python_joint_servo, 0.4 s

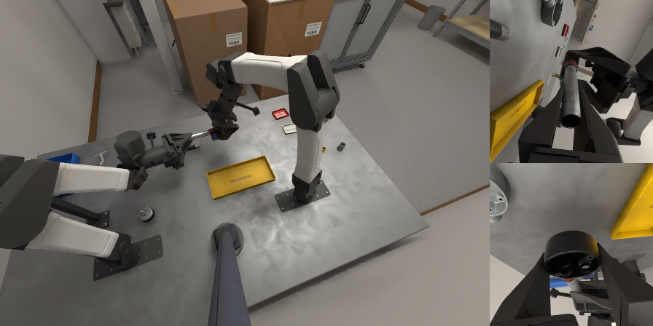R joints 26 15 94 63 59 -73, 364 -98 97, -11 51 -85, -98 -19 1, 64. L joints 28 1 154 -48 40 -96, 359 27 118, 19 -97 -18, 15 -15 98, 19. Camera -96 -22 630, 48 -17 -86, -33 -94 0
right.servo_j([0.447, 0.260, 1.638, 1.098, 1.034, -1.267])
right.gripper.move(0.064)
left.servo_j([0.484, 0.010, 2.686, -0.846, 0.698, -1.672])
left.gripper.move(0.019)

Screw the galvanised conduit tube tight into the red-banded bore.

right.servo_j([0.447, 0.261, 1.638, 1.100, 1.046, -1.267])
right.gripper.move(0.054)
left.servo_j([0.485, -0.004, 2.681, -0.847, 0.695, -1.583])
left.gripper.move(0.035)
